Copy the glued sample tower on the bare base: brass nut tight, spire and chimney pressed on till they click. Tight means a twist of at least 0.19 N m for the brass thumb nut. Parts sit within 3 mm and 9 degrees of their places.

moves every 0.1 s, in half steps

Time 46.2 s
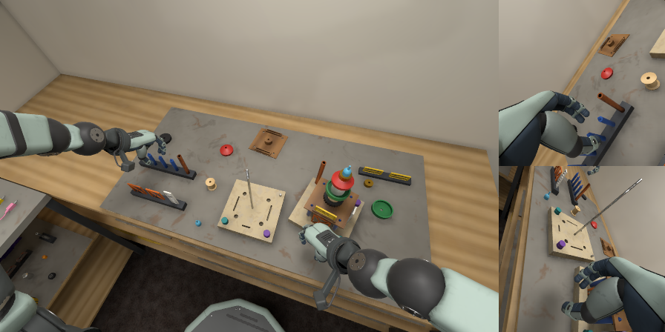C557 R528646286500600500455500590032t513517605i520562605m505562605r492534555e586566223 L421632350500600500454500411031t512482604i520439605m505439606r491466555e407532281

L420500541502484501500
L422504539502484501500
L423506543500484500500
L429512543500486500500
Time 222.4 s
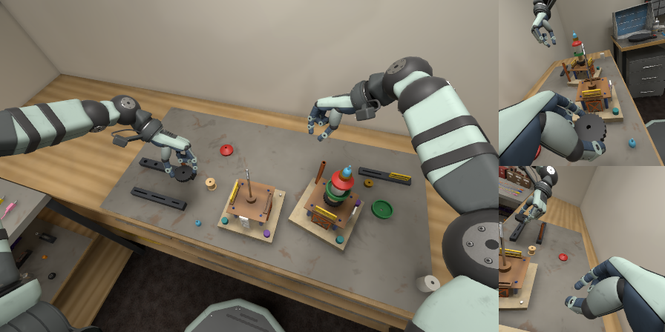C557 R535607343472593478440501580007t513525604i513553605m506536562r492534556e556561262 L448628332510584446402500482030t513491604i512434605m506463555r492465549e388557297

R585500499504534486500
R584504497504534484500
R584506497504534484500t500499500i500501500
R582506495504534486500
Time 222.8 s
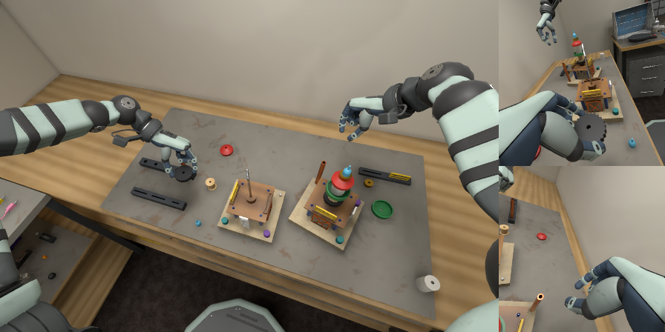C557 R553608343478597487461504592008t513524604i513554605m506536562r492534556e560556256 L448628332510584446402500482030t513491604i512434605m506463555r492465549e388557297

R582508497504536486500t500499500
R580510498506536484500
R579512499506534484500t500499500i500501500
R576512497504534484500e509506495
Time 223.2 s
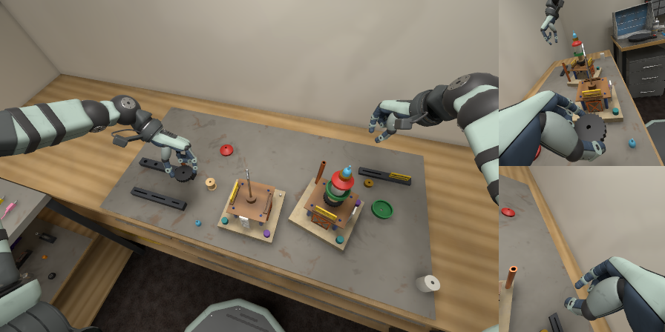C557 R570611343486599495486503599010t513523604i513555605m506536562r492534556e563554252 L448628332510584446402500482030t513491604i512434605m506463555r492465549e388557297

R576514495504534484500t500499500i500502500
R570520497504534484500t500499500
R566526498504534484500t500499500
R563536497504532484500
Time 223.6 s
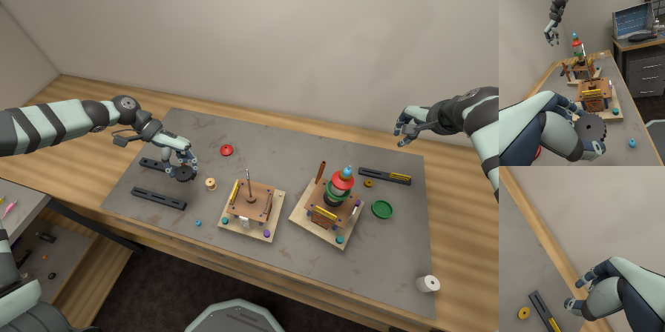C557 R585616343496600500511501599011t513523604i513556605m506536562r492534556e564555251 L448628332510584446402500483030t513491604i512434605m506463555r492465549e388557297

R559546496502526485500
R555560495500520485500
R548570495498514486500
R542578494498510486500
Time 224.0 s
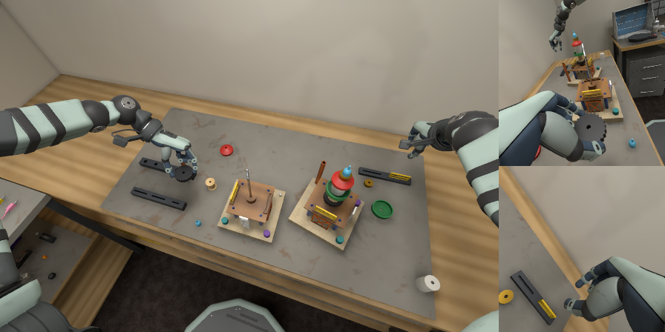C557 R597629343506600499524500597012t513522604i513557605m506536562r492534556e565560254 L448628332510584446402500482030t513491604i512434605m506463555r492465549e388557297

R536582496498510486500
R530584498496510487500
R528584496496510487500
R520570498
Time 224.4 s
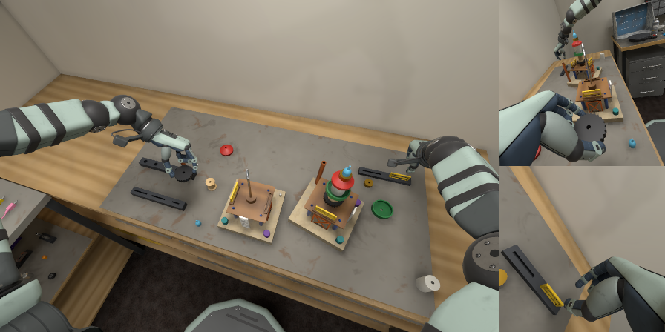C557 R603647342515599495531500595012t513522604i513557605m506536562r492534556e565570259 L448628332510584446402500482030t513491604i512434605m506463555r492465549e388557297

R511554501501502496500
R502544501
R498538499
R498524499
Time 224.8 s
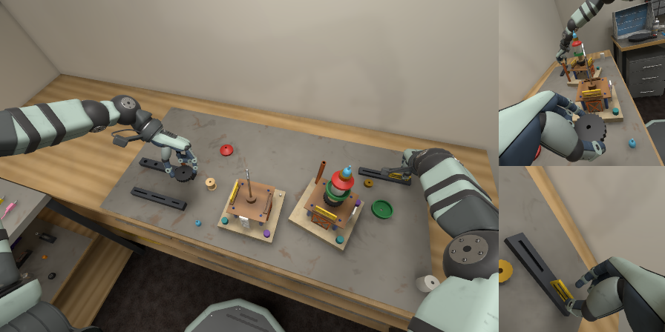C557 R604656343516599496531499595012t513522604i513557605m506536562r492534556e565577261 L448628332510584446402500482030t513491604i512434605m506463555r492465549e388557297

R498514499
R498504499
Lt499493500i501508499r500499499
hold
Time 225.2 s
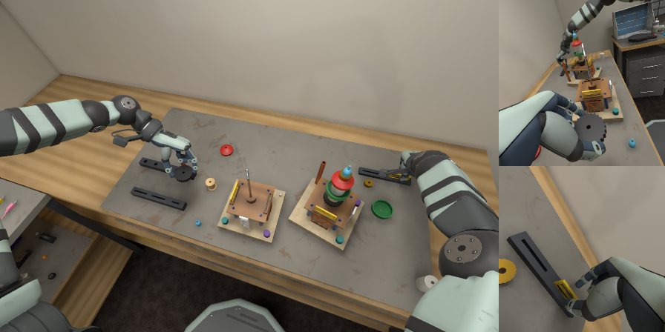C557 R604657343516599496531499595012t513522604i513557605m506536562r492534556e565579262 L448628332510584446402500482030t513491604i512434605m506463555r492465548e388557297

hold
hold
hold
R497498497
hold
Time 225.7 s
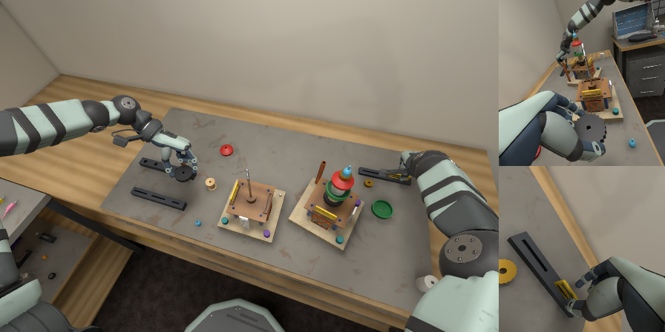C557 R604657343516599496531499595012t513522604i513557605m506536562r492534556e565578262 L448628332510584446402500482030t512492605i513434605m506463555r492464548e388557297

Lt501491499
hold
hold
R499500496
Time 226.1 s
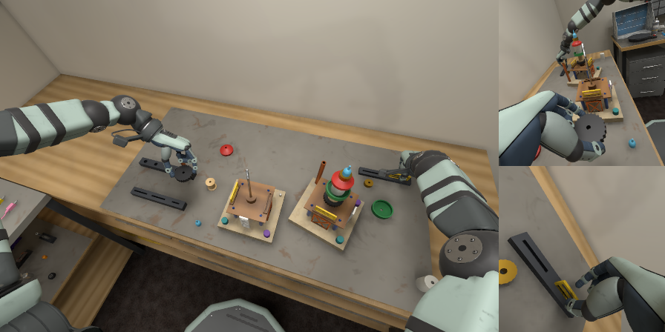C557 R604657343516599496531499595012t513522604i513557605m506536562r492534556e565578262 L448628332510584446402500483030t512491604i512434605m506463555r492464548e388557297

R498502494
R500502494
R501500496
R501500496
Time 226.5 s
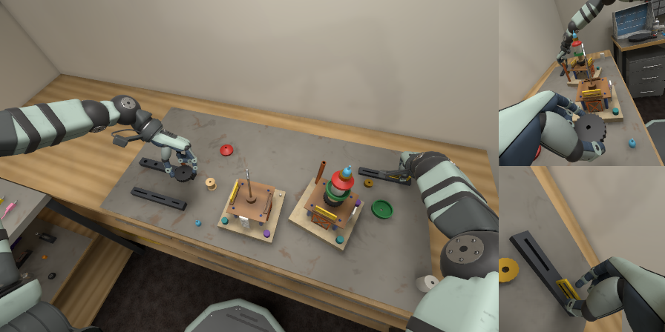C557 R604658343516599496531499595012t513522604i513557605m506536562r492534556e565578262 L448628332510584446402500483030t512491604i512434605m506463555r492464548e388557297

Lt502492500
hold
hold
Rt500504500i500496500
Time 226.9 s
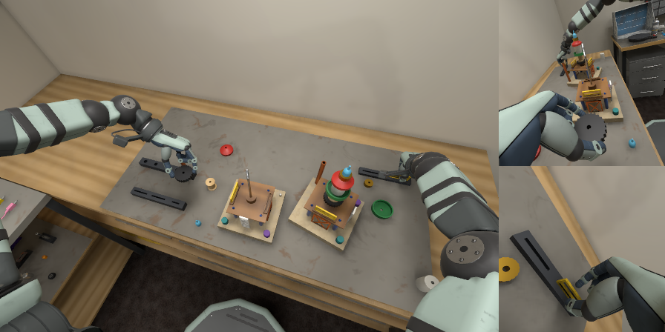C557 R604658343516599496531499595011t513522604i513557605m506536562r492534556e565578262 L448628332510584446402500482030t514491605i512434605m506463555r492464548e388557297

Rt500505500i500495500
Rt500505500i500495500
Rt500505500i500494500
Rt500504500i500494500
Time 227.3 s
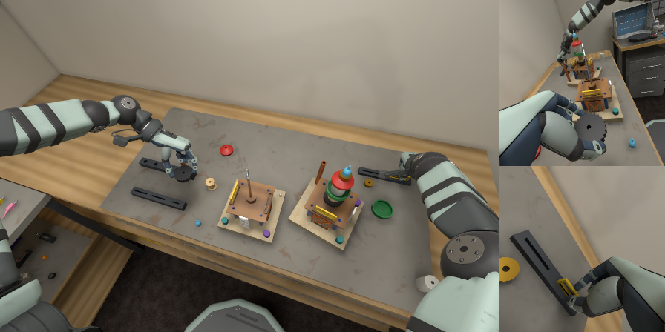C557 R604658343516599496531499595002t513528605i513550606m506536562r492534556e565578262 L448628332510584446402500483030t514491605i512434605m506463555r492464548e388557297

Rt500504500i501494500 Lt499492499
Rt500504500i501494500
Rt500505500i501495499
Rt500503500i500497500
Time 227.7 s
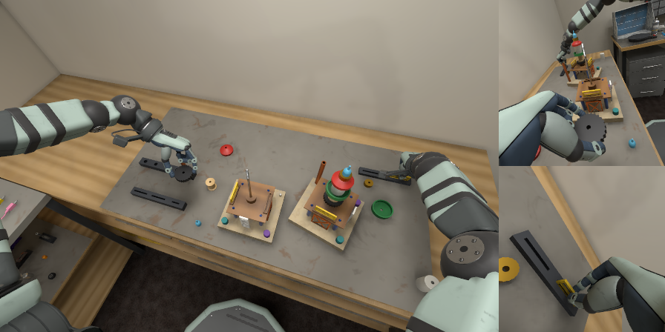C557 R604658343516599496531499595000t513531605i514545606m506536562r492534556e565578262 L448628332510584446402500483030t513491604i512434605m506463555r492464548e388557297

Rt500504498i500495498r500500499
Rt500507497i501492497m500500497r500500498
Rt501507497r500500497
Rt501508497i502491497
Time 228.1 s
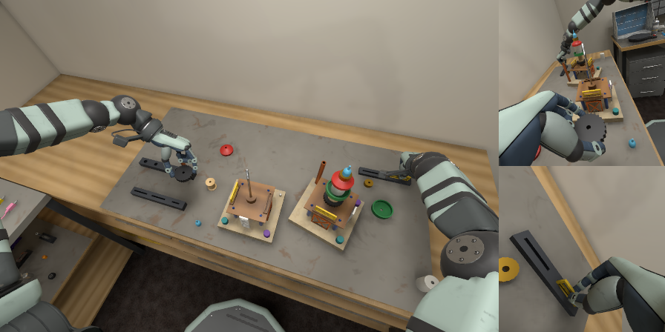C557 R604658343516599496531499595000t513532604i514544606m506537560r492534554e565578262 L448628332510584446402500482030t513491604i512434605m506463555r492464548e388557297

R499496496t501508498m500500497r500500498
R499490496r500500498
R501484496m500500497r500500498
R501480498
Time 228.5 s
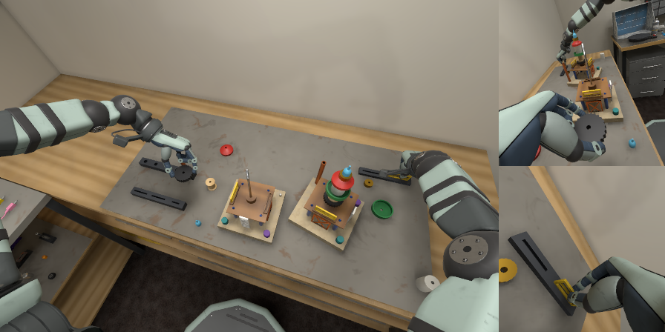C557 R604656343516599496531499595000t513532605i515544606m506537557r492534551e565577261 L448628332510584446402500483030t513491604i512434605m506463555r492464548e388557297

R499470496m500500498r500501498 Lt501492500
R493456496501498502500
R488436493501494504500
R485420492499492504500
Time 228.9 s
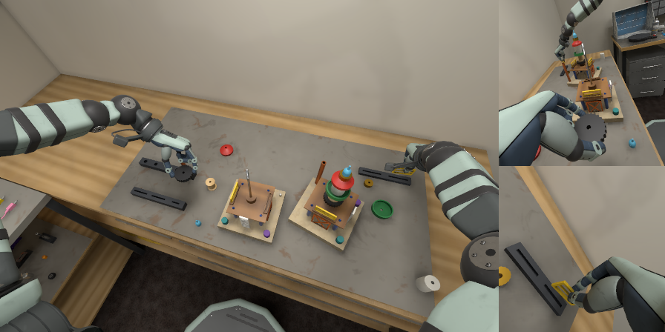C557 R602646342515599497529499596000t513532605i515544606m506537555r492535549e566571259 L448628332510584446402500483030t513491605i512434605m506463555r492464548e388557297

R484410494499492504500i500492497m500501499r500501499
R484410496500492506500
R482412495502490506500e499466482
R477414492502490506500e498464480
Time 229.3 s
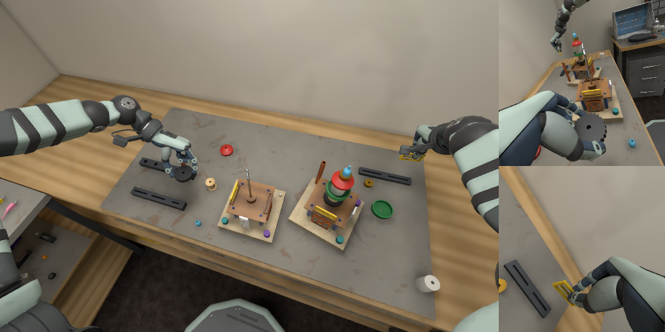C557 R599627342511599498522499597000t513532605i514544606m506538554r492536548e565561255 L448628332510584446402500483030t513491605i512434605m506463555r492464548e388557297

R466420489500488506500
R454426490499482504500
R440438492501474502500
R429448491501468502500
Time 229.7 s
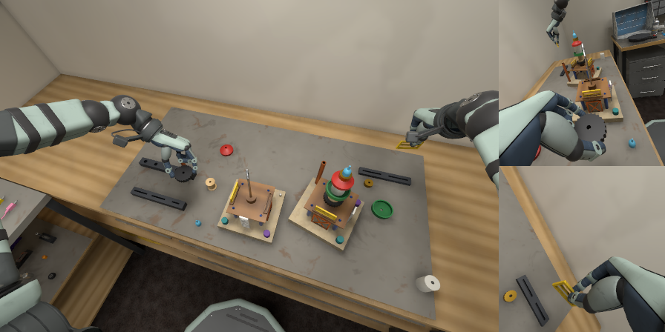C557 R588613341509600500508500600000t513532605i514544606m506538554r492536548e563552249 L448628332510584446402500483030t513491605i512434605m506463555r492464548e388557297

R421460491500466500500
R415470493500464500500
R409476495500464500500
R405478496501462502500
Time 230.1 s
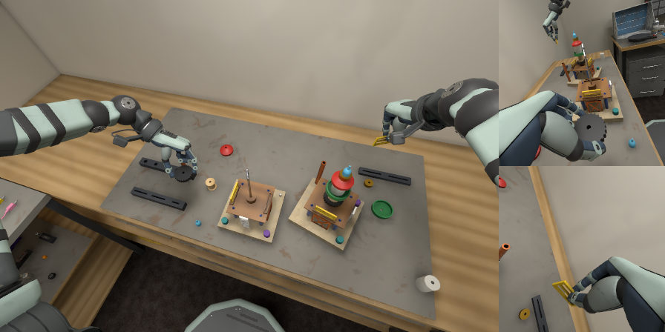C557 R570607340509600502482500598000t513532605i514544606m506538554r492536548e561546246 L448628332510584446402500483030t513491605i512434605m506463555r492464548e388557297

R405480494498462501500
R405480494500464500500
R407482493500464500500
R411484494501464502500
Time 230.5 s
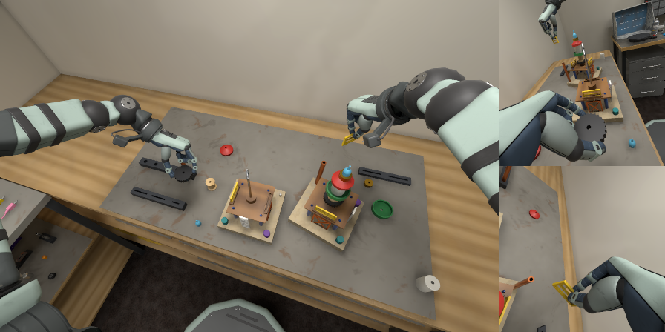C557 R550603339508600504456500590000t513532605i514544606m506538554r492536548e557542245 L448628332510584446402500483030t513491605i512434605m506463555r492464548e388557297

R416492489501464502500
R420500483500464500500e494502508
R425510471499462498500
R433518463501464498500
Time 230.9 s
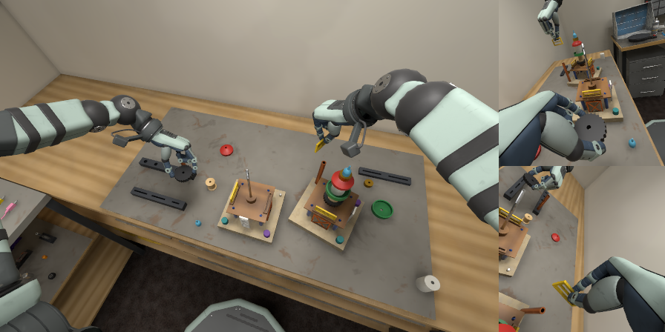C557 R534604336508600506434501575000t513532605i514544606m506538554r492536548e555541246 L448628332510584446402500483030t513491605i512434605m506463555r492464548e388557297

R438524457503464497500
R441530452503464497500
R444534449503464497500
R444536449501464496500
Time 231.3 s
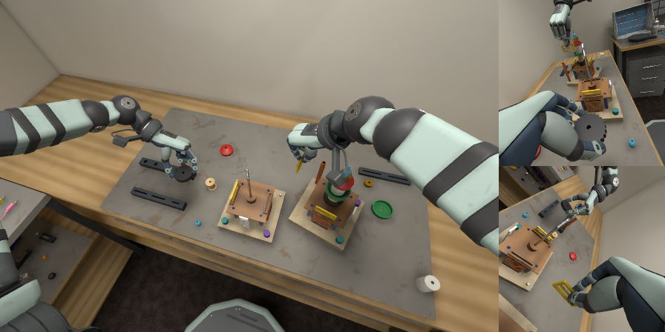C557 R521611326508599510417501556000t513532605i514544606m506538554r492536548e555539244 L448628332510584446402500483030t513491605i512434605m506463555r492464548e388557297

R443534452501464496500
R441536454503464497500
R447536461503468497500
R460538470501478498500
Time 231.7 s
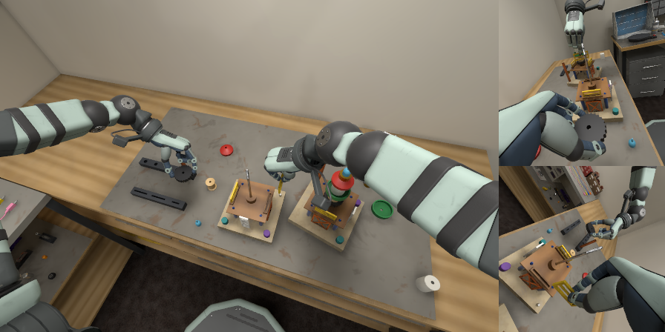C557 R510619318508599514406503534000t513532605i514544606m506538554r492536548e553539245 L448628332510584446402500482030t513491605i512434605m506463555r492464548e388557297

R469540478500486500500
R479542485
R482540488
R487538489
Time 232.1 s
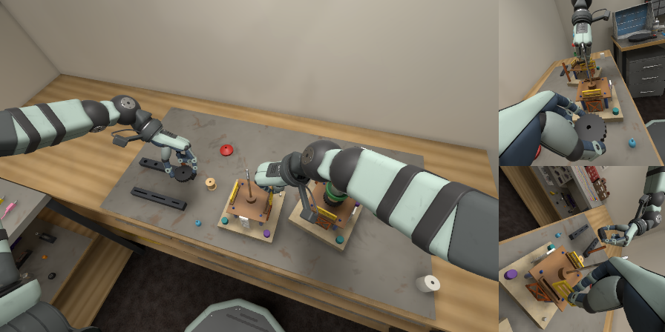C557 R505627316508599514405503530000t513532605i514544606m506538554r492536548e551541249 L448628332510584446402500482030t513491605i512434605m506463555r492464548e388557297

R489534491
R492528494
R497520497t502508497i501493498
R501514498
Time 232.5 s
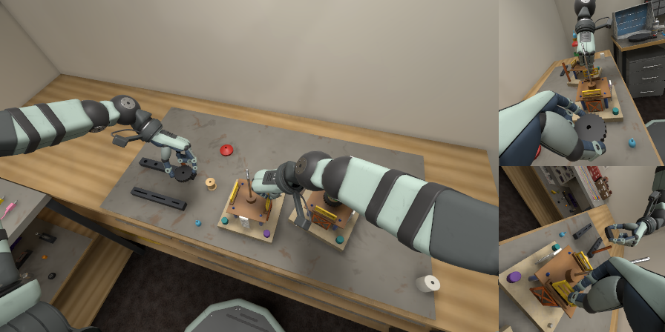C557 R503633315508599514405503530000t513533604i514545606m506538554r492536548e551543252 L448628332510584446402500483030t513491605i512434605m506463555r492464548e388557297

R501508498
R501502498
hold
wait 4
R503498497
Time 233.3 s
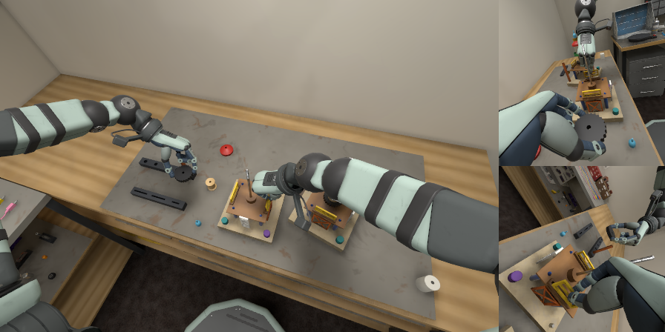C557 R503634315508599514405503530000t513532604i514544606m506538554r492536548e551544252 L448628332510584446402500482030t513491605i512434605m506463555r492464548e388557297

hold
hold
hold
R502500499501502504500
R502500499503502510500
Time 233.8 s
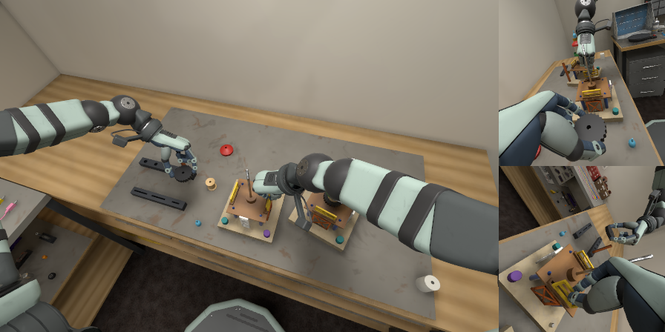C557 R503634315506599515405501531000t513532604i514544606m506538554r492536548e551544252 L448628332510584446402500482030t513491605i512434605m506463555r492464548e388557297

R499502498504502515500
R499504498503502518500
R501504498502502516500
R503502497503502512500
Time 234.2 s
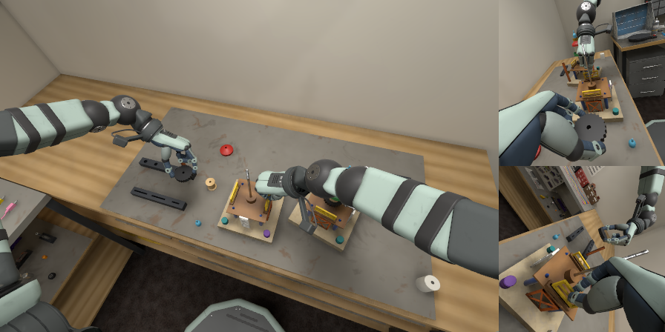C557 R503635316495598517406490532000t513532604i514544606m506538554r492536548e557548252 L448628332510584446402500482030t513491605i512434605m506463555r492464548e388557297

R501502498502502508500
R501500498
hold
hold
Lt502492500i500507500
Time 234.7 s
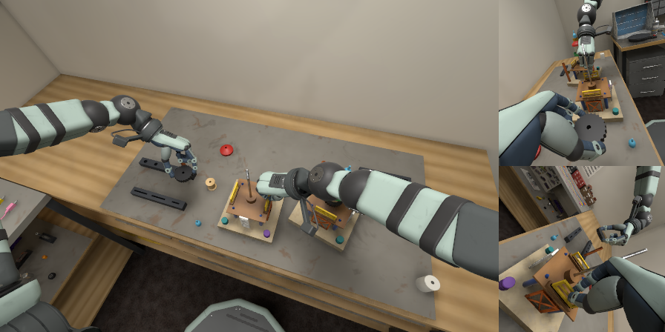C557 R503635316493598517406487533000t513532604i514544606m506538554r492536548e559549251 L448628332510584446402500482030t513491605i512434605m506463555r492464548e388557297

hold
hold
R499500496
hold
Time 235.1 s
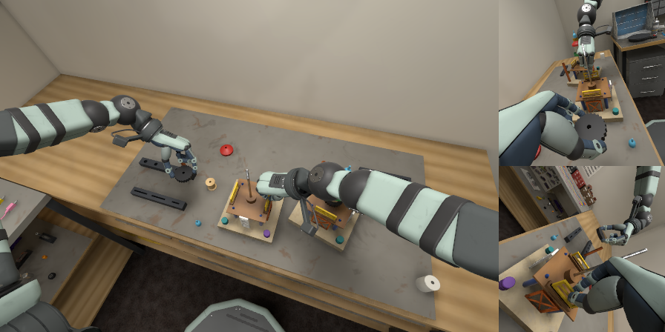C557 R503635316493598517406488533000t513532604i514544606m506538554r492536548e559549251 L448628332510584446402500482030t515491605i512433606m506463555r492464548e388557297

R497500497 Lt499493499i501508499
R498502499
hold
hold
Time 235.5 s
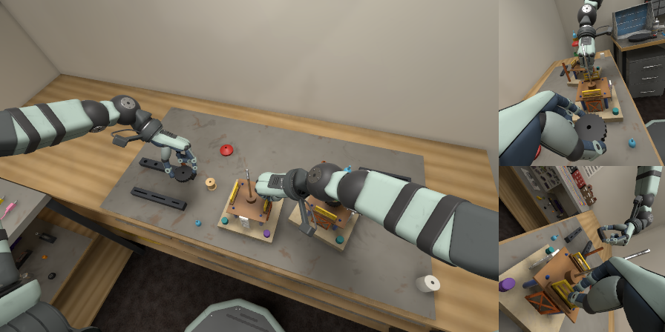C557 R503636316493598517406488533000t513532604i514544606m506538554r492536548e558549252 L448628332510584446402500482030t514491604i512434605m506463555r492464548e388557297

R501498498
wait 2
R503498497
hold
R503498495
hold
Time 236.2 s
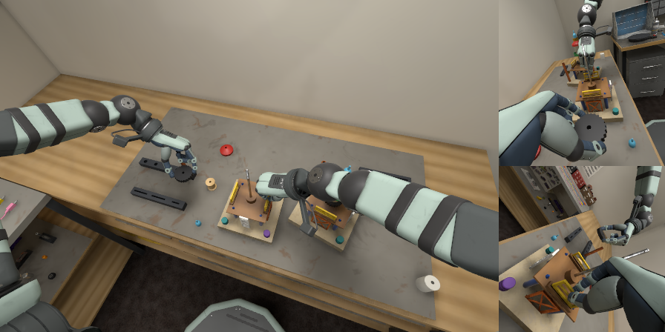C557 R503635316493598517406488533000t513532604i514544606m506538554r492536548e558549251 L448628332510584446402500483030t514491604i512434605m506463555r492464548e388557297

R501498498
hold
Lt499492499
hold
hold
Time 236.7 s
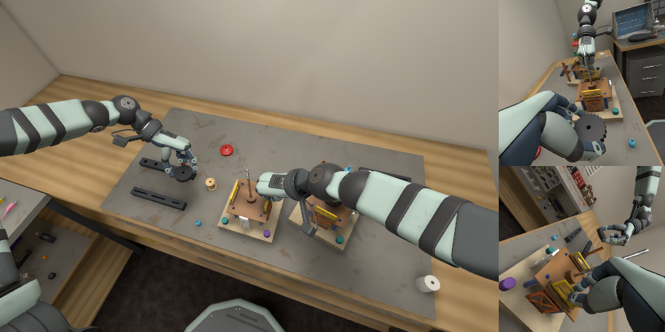C557 R503635315493598517406488533000t513532604i514544606m506538554r492536548e559549251 L448628332510584446402500482030t513491604i512434605m506463555r492464548e388557297

hold
R501500498
hold
R501502498
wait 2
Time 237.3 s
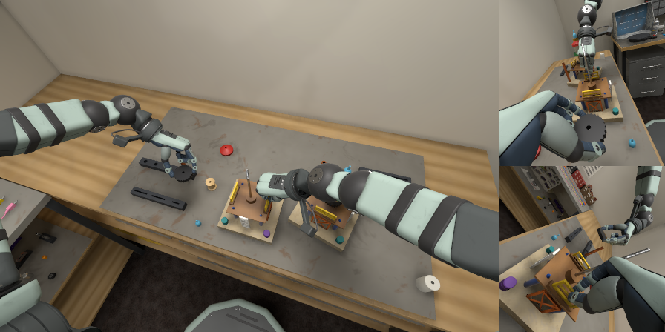C557 R503636315493598517406488533000t513532604i514544606m506538554r492536548e559549252 L448628332510584446402500483030t513491604i512434605m506463555r492464548e388557297

R501502498
hold
hold
hold
R501500496
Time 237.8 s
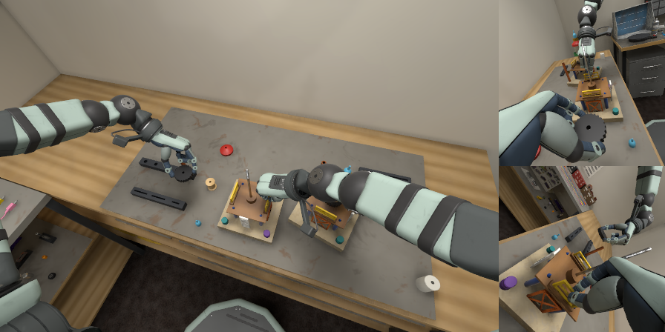C557 R503636315493598517406488533000t513532604i514544606m506538554r492536548e559550252 L448628332510584446402500482030t513491604i512434605m506463555r492464548e388557297

R501502498
R501504498
R499504498e505510505
hold
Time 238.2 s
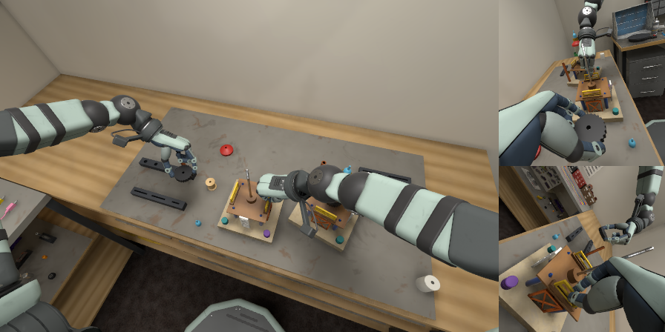C557 R503637315493598517406488533000t513532604i514544606m506538554r492536548e559550252 L448628332510584446402500482030t513491604i512434605m506463555r492464548e388557297

R501502498
hold
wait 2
Rt501504499i501496499
Rt500501500i500501500
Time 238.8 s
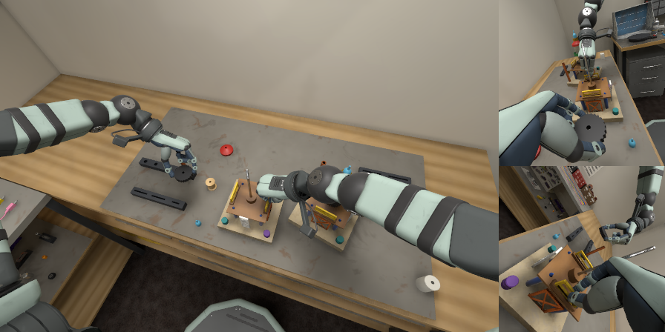C557 R503637315493598518406487533000t513532604i514544606m506538554r492536548e559551252 L448628332510584446402500483030t513491604i512434605m506463555r492464548e388557297

Rt500499500
hold
Rt500499499i499502500
hold
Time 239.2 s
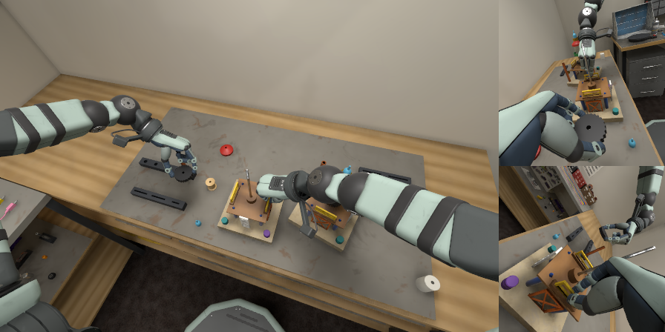C557 R503637315493598517406488533000t513530604i514544606m506538554r492536548e559551252 L448628332510584446402500482030t513491604i512434605m506463555r492464548e388557297

Rt501496500i499508500
Rt500493500i498514499m500499504r500499503
Ri499511498m500499506r500499504
Rt500497500i500505499m500498504r500499505
